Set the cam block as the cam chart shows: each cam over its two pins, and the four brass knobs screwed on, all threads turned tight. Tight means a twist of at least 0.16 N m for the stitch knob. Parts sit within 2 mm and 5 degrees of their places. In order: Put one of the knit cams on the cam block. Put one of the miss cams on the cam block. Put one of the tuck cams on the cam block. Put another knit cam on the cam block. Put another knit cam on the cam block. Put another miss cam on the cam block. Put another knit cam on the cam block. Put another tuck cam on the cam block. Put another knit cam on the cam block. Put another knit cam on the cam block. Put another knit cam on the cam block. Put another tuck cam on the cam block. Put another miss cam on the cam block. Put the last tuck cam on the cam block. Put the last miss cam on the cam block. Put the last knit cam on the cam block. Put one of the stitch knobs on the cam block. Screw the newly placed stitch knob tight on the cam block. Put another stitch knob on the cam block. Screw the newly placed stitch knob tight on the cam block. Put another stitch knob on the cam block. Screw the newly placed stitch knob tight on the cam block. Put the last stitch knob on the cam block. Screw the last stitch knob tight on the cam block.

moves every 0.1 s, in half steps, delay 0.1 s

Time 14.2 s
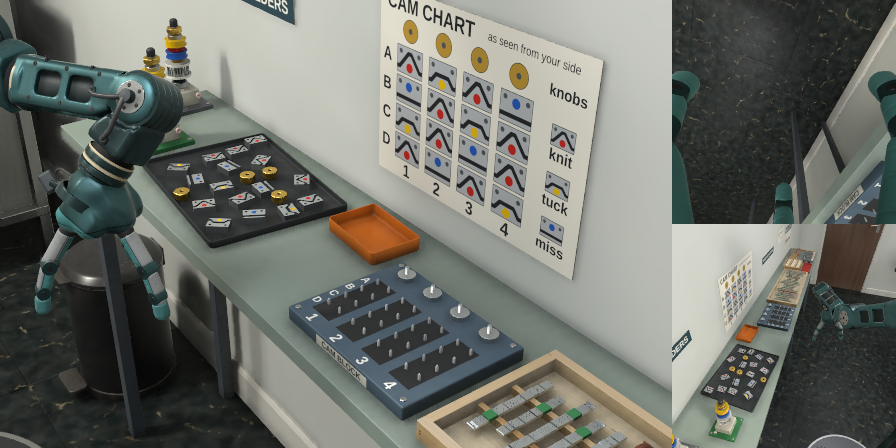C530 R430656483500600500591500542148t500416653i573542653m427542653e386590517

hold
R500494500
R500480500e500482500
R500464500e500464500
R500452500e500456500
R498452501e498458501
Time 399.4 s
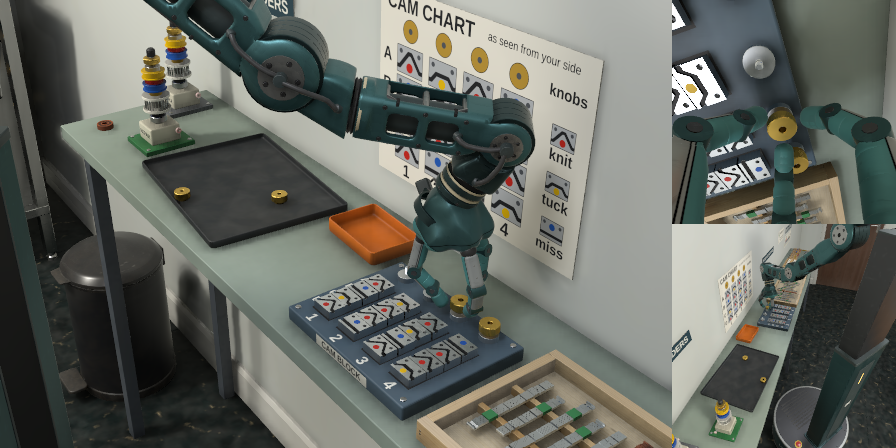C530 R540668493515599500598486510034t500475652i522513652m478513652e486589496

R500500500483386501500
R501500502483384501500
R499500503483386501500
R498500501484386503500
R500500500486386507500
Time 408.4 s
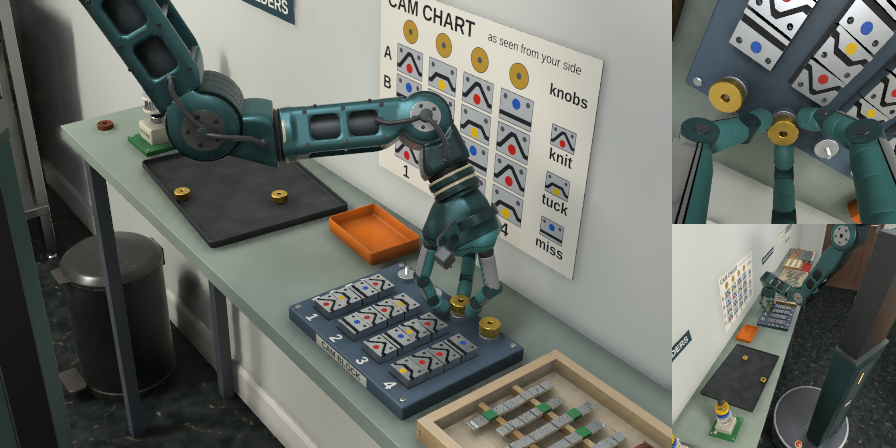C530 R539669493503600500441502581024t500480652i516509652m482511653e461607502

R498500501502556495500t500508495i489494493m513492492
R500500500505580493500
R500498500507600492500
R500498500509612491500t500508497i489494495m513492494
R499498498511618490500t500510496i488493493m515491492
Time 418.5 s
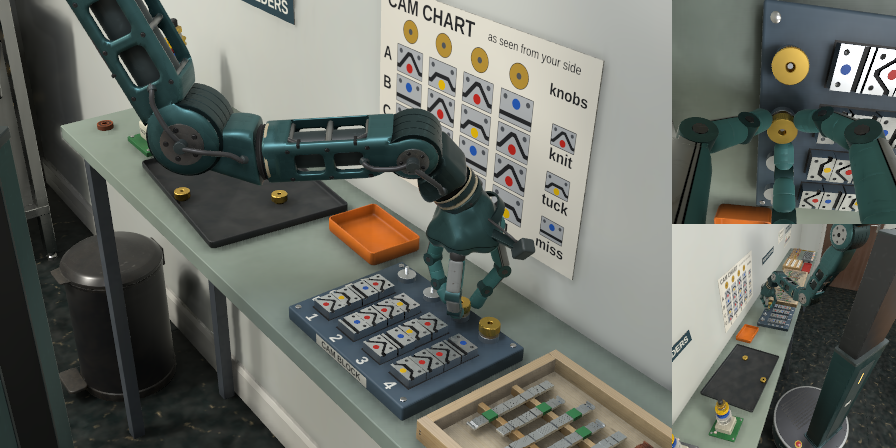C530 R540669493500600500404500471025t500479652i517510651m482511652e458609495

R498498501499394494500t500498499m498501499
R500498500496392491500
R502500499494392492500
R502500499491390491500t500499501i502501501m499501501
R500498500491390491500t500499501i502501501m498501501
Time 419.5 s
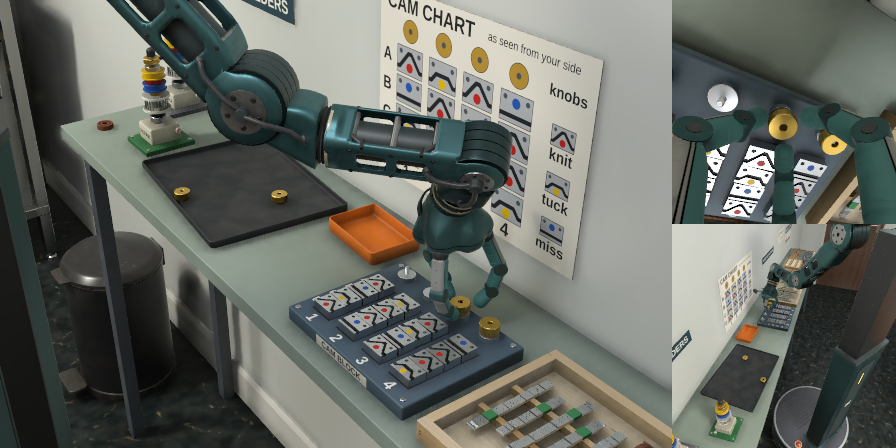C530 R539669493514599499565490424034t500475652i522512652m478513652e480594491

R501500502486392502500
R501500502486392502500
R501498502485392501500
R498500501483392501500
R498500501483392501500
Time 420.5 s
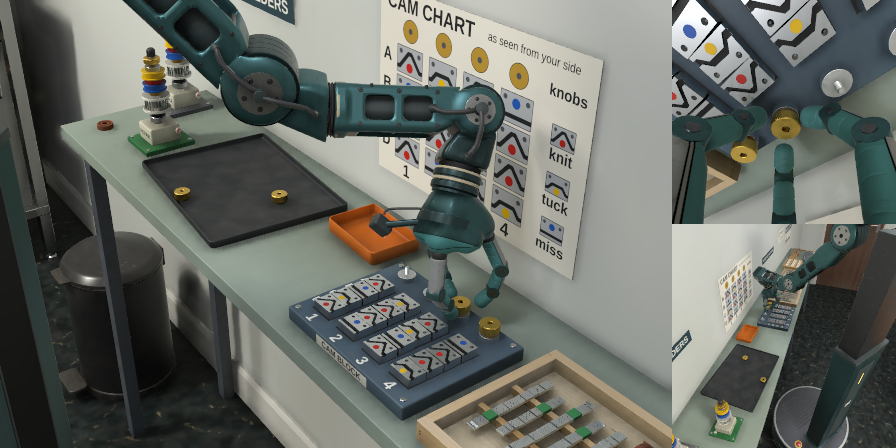C530 R540669493512599500539496592034t500474652i522513652m478513652e474600504

R500506500492420506500
R500502500495462503500
R500500500
hold
hold
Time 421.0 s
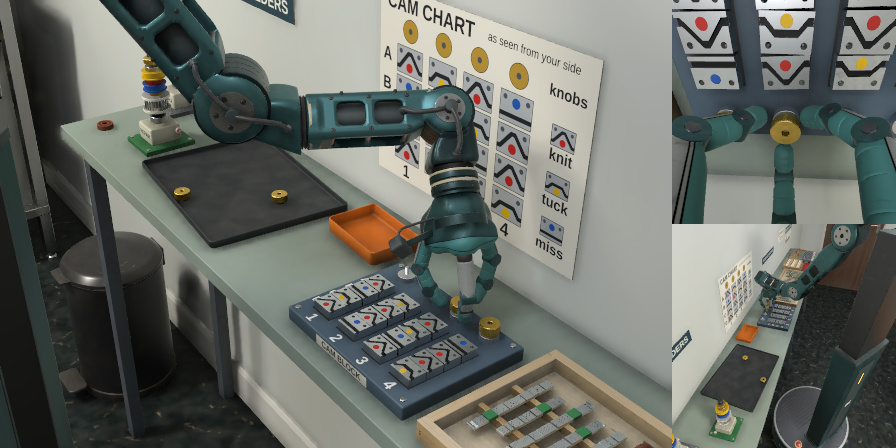C530 R540670493508600499493501600034t500474652i522513652m478513652e468603504

R498500501500504500500t500505500i495497500m504497500
R498500501502508499500t500511500i491495500m509495500
R499500503502516499500t500504500i498499499m502499500
R498500501504524498500t500506497i491495495m509495496
R498500501505544496500t500512493i482490489m518490489
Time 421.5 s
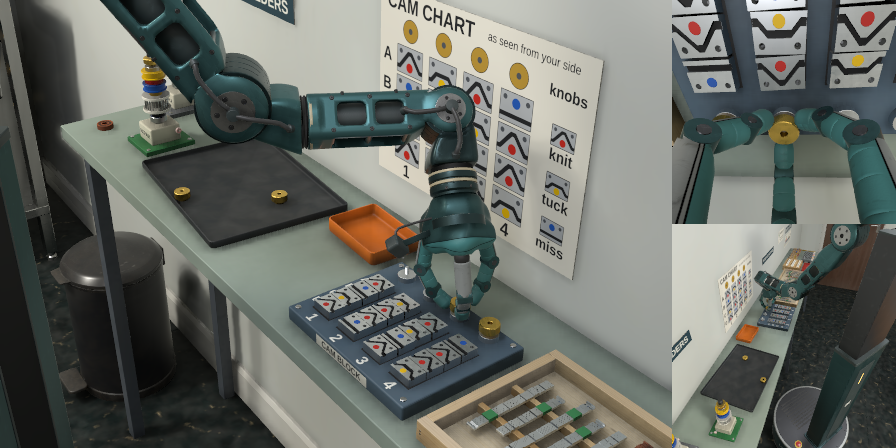C530 R539670493509600499502500600024t500480653i517510652m482511653e470602504

R500500500506570495500t500516492i480488488m521488487
R500500500511590495500
R499498498513604494500t500514493i483490490
R499498498513610496500t500516492i480488488m522487486
R499498498515612499500t500514493i481489489m521488487
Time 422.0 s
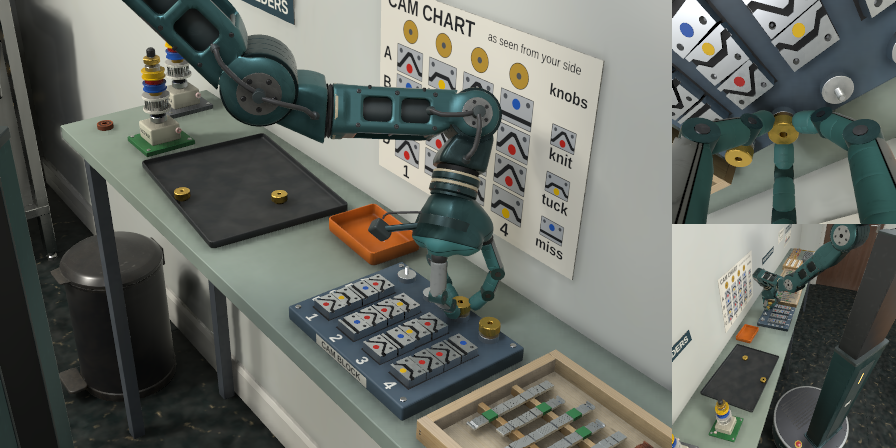C530 R539670493514599499569491571020t500482651i515509651m483510651e481594502

R499498498517612499500t500516492i478487486m523486485
R499498498517612499500t500518490i475486483m526485482
R499498498517612499500t500519490i474485482m527484481
R499498498517612499500
R499498498517612499500
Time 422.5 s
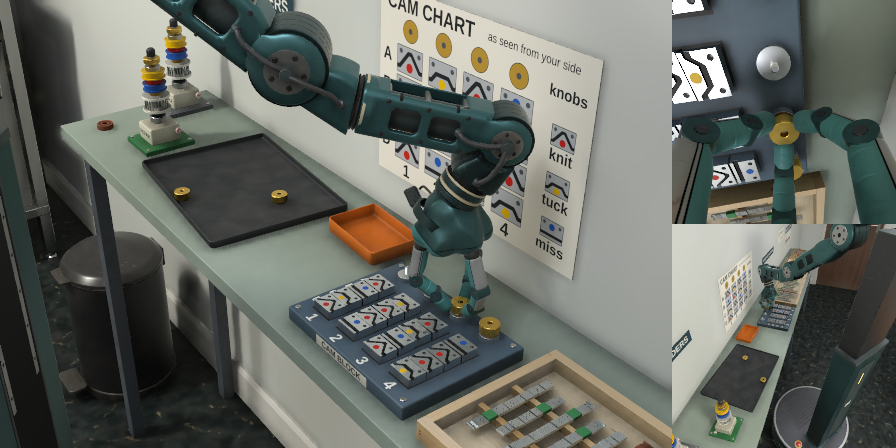C530 R540670493514599499596486476019t500483650i515509651m484509651e486589494

R499500498517612499500
R497500499515614499500
R497498499515614499500i473484481m526485483
R497500499514614502500
R499500498513614505500
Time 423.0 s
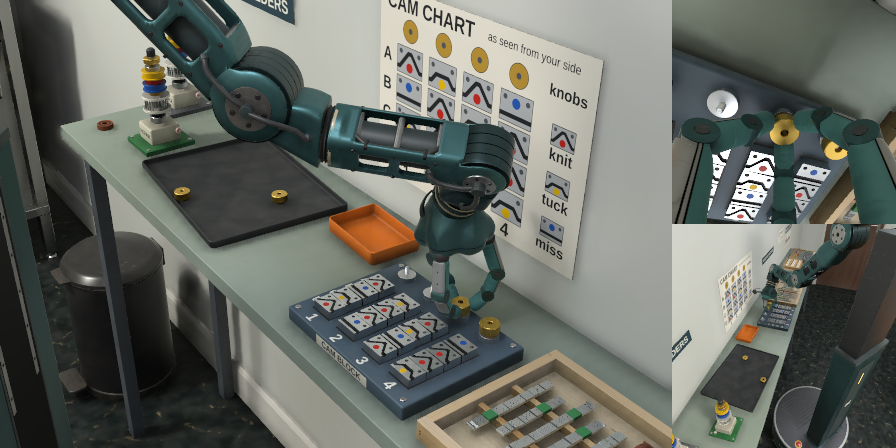C530 R540670493510599499518497402019t500482651i516509652m484509650e473599489

R497500499512614506500
R497500499510616506500
R500500500505616506500t500520489i473484480m523486485
R500500500503616505500
R506500499502606504500i472483480m519489487
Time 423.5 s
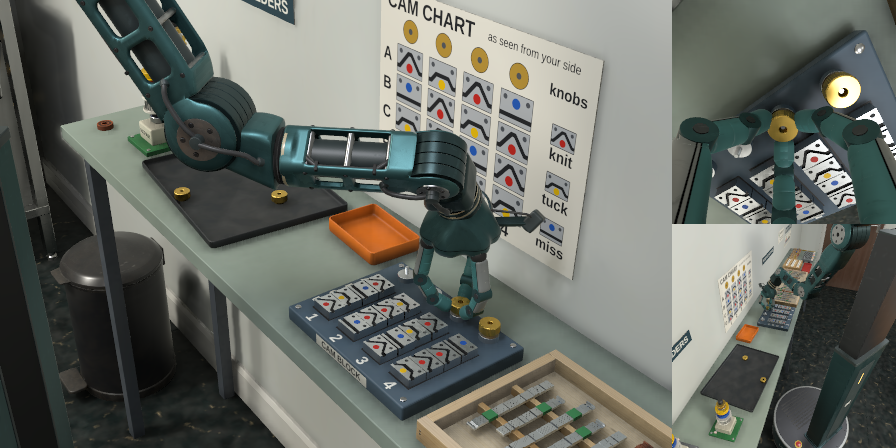C530 R539670493501600500424501435019t500480651i517510652m488507650e460608493

R504500498501588502500t500523488i472482480
R507500497499558498500t500523488i473482480m518489487
R505500496499528498500i473482480
Ri473482480m521487486
Ri474482481
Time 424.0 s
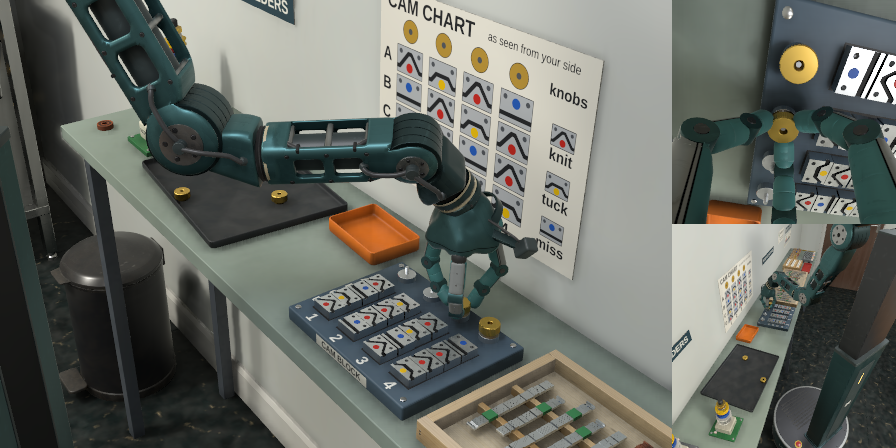C530 R539670493500600501403501474019t500481651i516509651m486508650e457609496

Ri474482481
R502500499498506501500t500522488i474482481
R502500499498516501500i474482481m521487486
R502500499500524500500i474481481m521487486
R500500500500526500500i475481481m522486486
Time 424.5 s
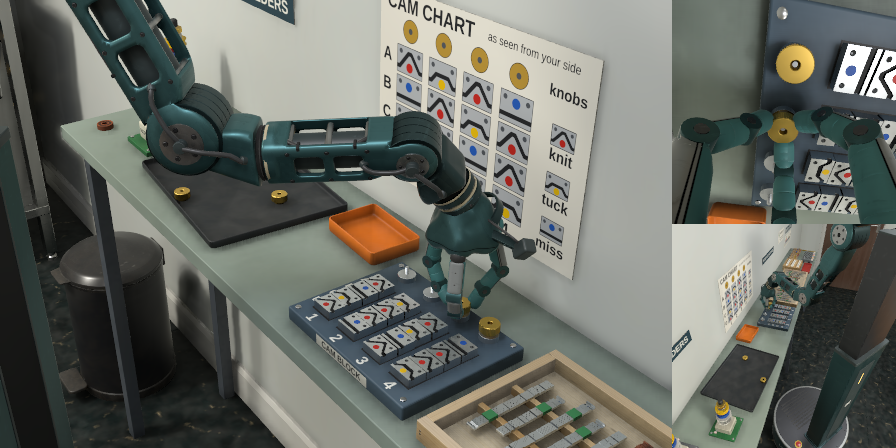C530 R539670493500600500401500483019t500481651i515509651m485508650e456610496

R500500500500520500500i475481481
R500500500500512500500i475481481m522486485
Ri475481481m522486485
Ri475481481m522486485
Rt501521488i475483482m521486486
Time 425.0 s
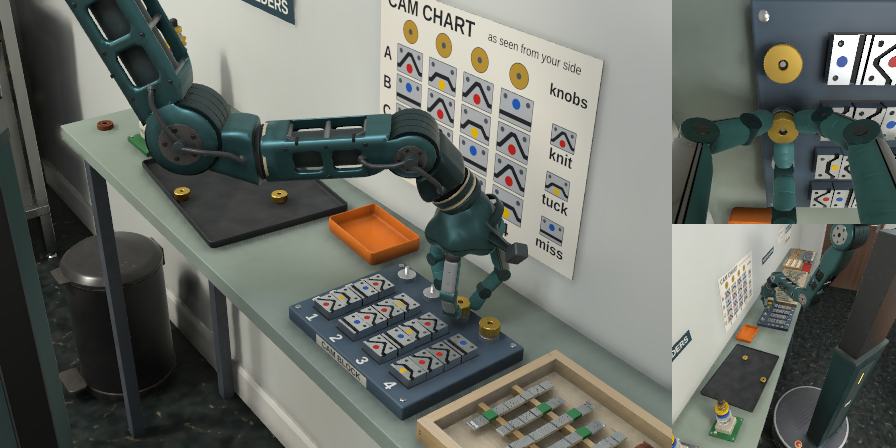C530 R539670493500600500400500491020t500481651i516509651m485509651e456610497

Rt500510495i488490493m511493494
R500498500t500499500i499500500m501500500
Ri501500500m499500500
Rt500499500i501501500m499501500
R502498499t500499500i501501500m498501500
R500496500t500497500i502501500m498501500
Ri502501499m497502499
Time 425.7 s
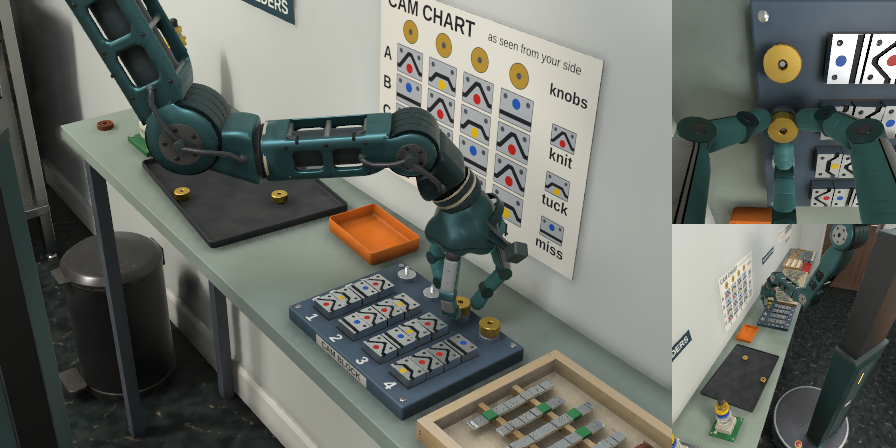C530 R540669493500600500400500492027t500477652i519511652m482510651e456610497

hold
Rt500499500i503502500m497502500
Rt500499500i503502501m497502501
Rt500499501m497502502
R500496500i500500501m499501501
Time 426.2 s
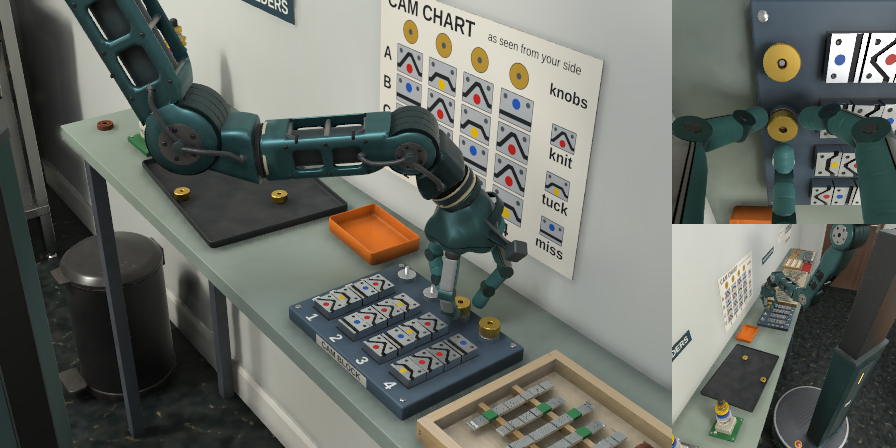C530 R539669493500600500400500492034t500475652i522513652m478513652e456610497

R500490500t500501500i498499500m501499500
R500480500t500502500i499499500m501499500
R499472498t500503499i498499499m502499499
R497470504496490502500i498499499
R490472511493474503500t500501500i499499500m501500500
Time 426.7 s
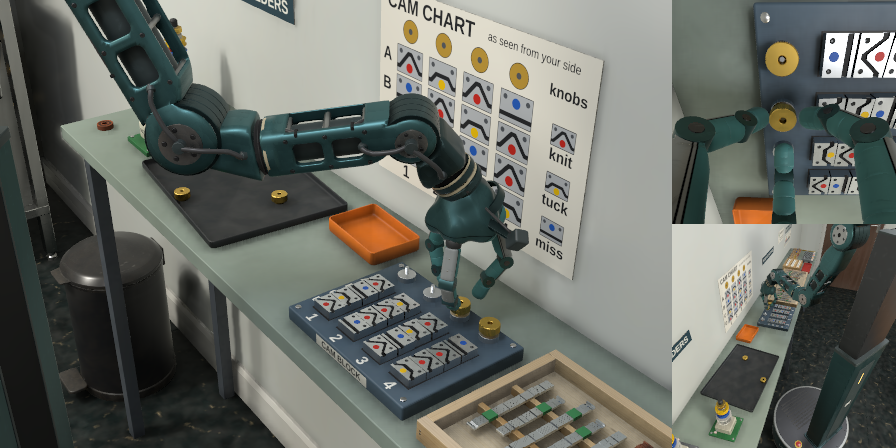C530 R539663494500600499401499487030t500477652i520511652m479512651e456610497

R484476523489458505500t500501500i498499500m501499500
R476482529483444506500
R471488536480430505500t500499501i501501501m500500501
R468492544480418505500
R468496549479408503500
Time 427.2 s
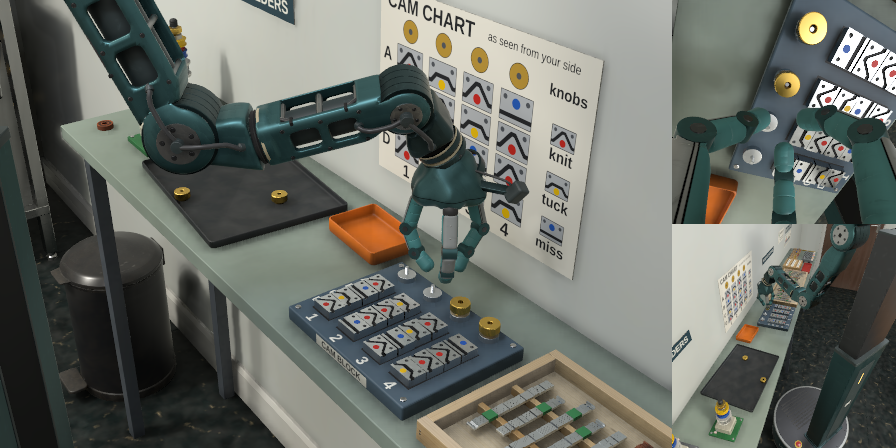C530 R532659503502598482427489433030t500477653i520511653m480512652e453611500

R465498552480402501500
R464502555481398498500
R465502561483398497500
R467504565485398496500
R468506567486398493500
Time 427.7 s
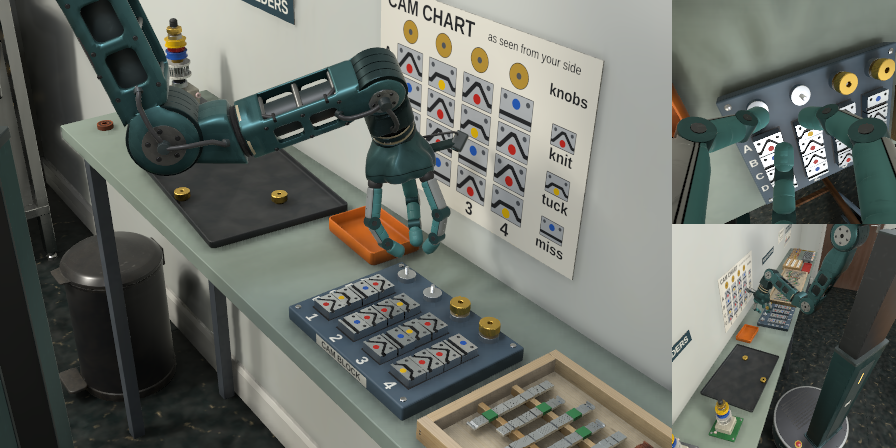C530 R524659517523594477500476403031t500476653i520512653m479512652e447613503

R467506571487398491500
R469504575486398489500
R469504575484400485500
R469504575483400484500
R468504577482400482500
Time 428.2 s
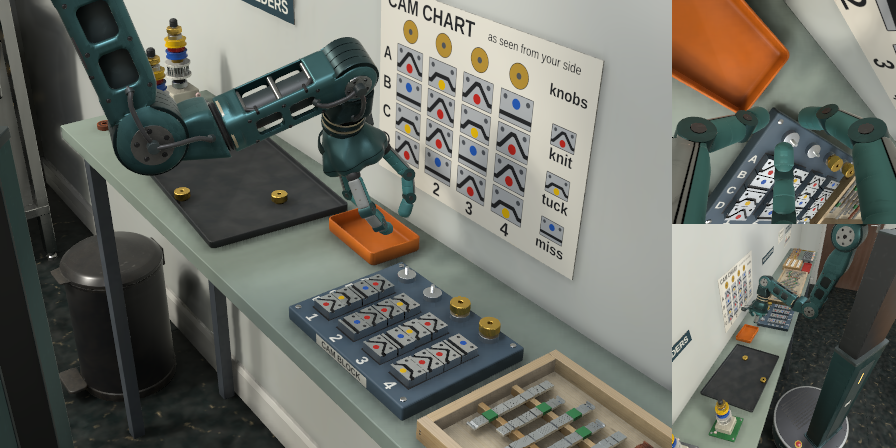C530 R516661537548588498573458446031t500476653i520512653m479512652e440614506

R468502577482400482500
R465500575482400480500
R464498573480402476500
R463500571478402477500
R459500568476402478500
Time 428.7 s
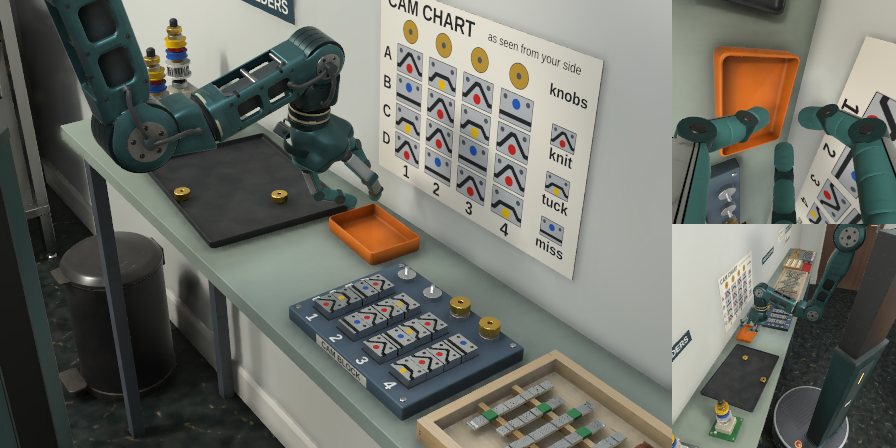C530 R506661560551580533570440538031t500476653i520512653m479512652e436615509

R458500565473402480500
R457500558467404482500
R455502555464404486500
R452506552461406488500
R450510544459410493500
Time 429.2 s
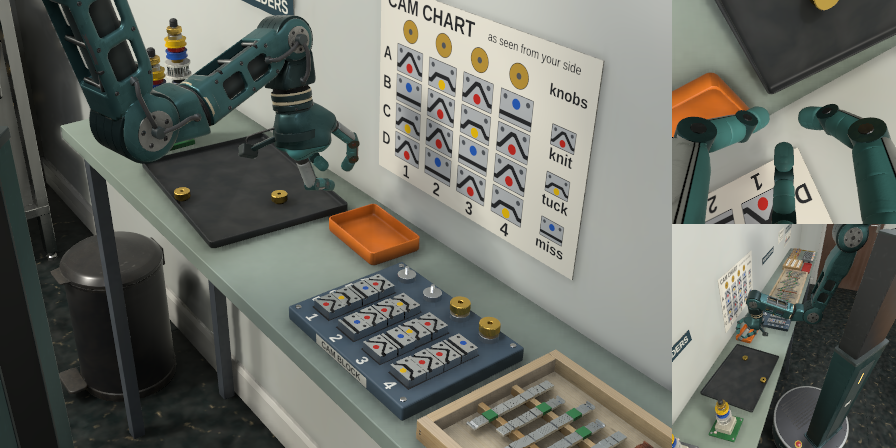C530 R493662575527587541501457590031t500476653i520512653m480512652e436614515

R449514538456414497500
R450518530456420501500
R451524523457428503500
R455526517460436504500
R460524513463444507500
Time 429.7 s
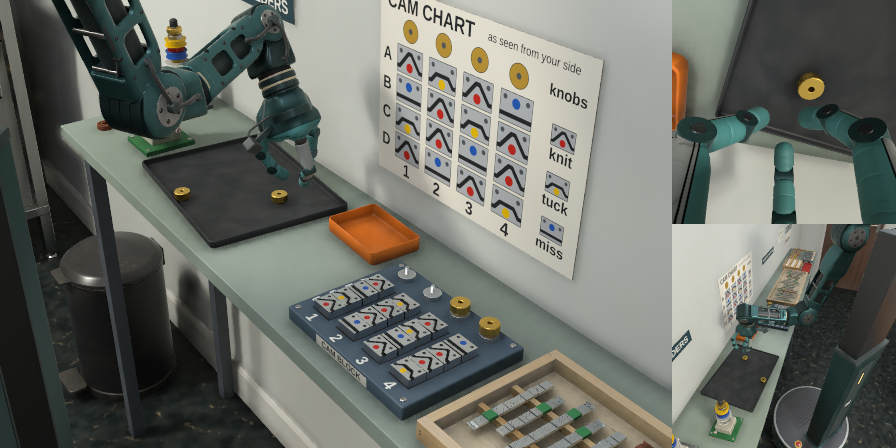C530 R481667581506598518445489583031t500476653i520512653m480512652e437611526

R468522507469454506500
R475518503476464505500
R483512501486478502500
hold
R498502501500498500500
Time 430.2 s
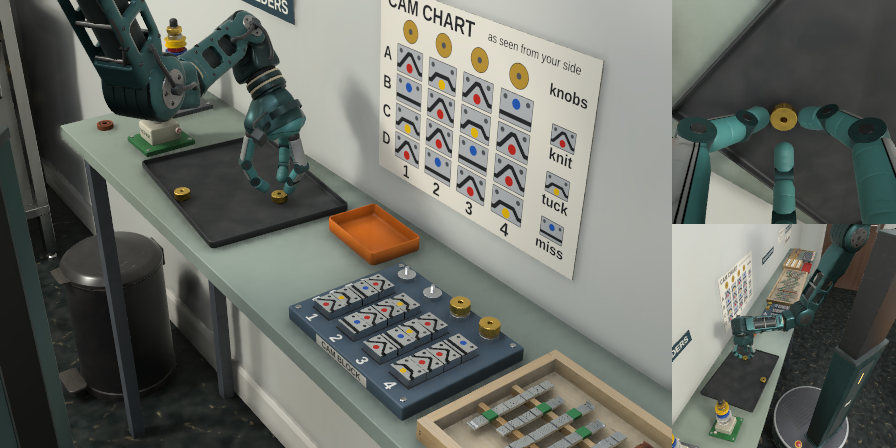C530 R475671581501600500424501565031t500476653i520512653m480512652e436609532

hold
R500500500
R502508499501500502500
R502520499
R502526499
R502522499
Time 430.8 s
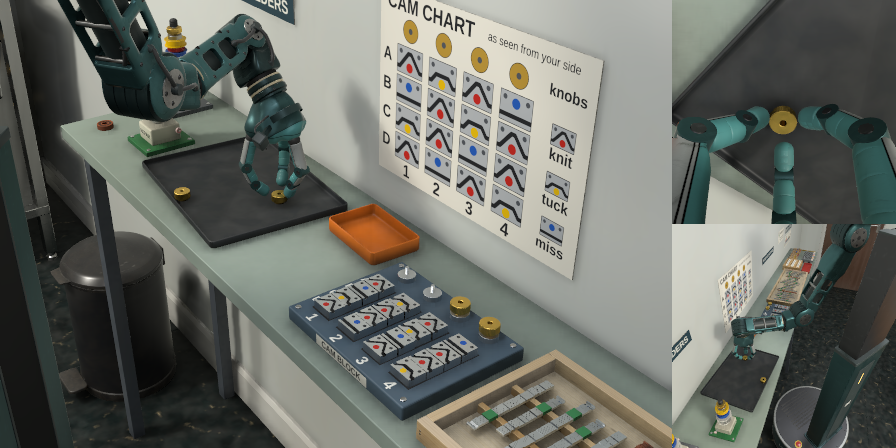C530 R475674581500600500424500565031t500476653i520512653m480512652e436609532

R500512500
R500504500
hold
hold
R500500500t500505500i497498500m503498500
R500502500t500506500i495497500m504498500
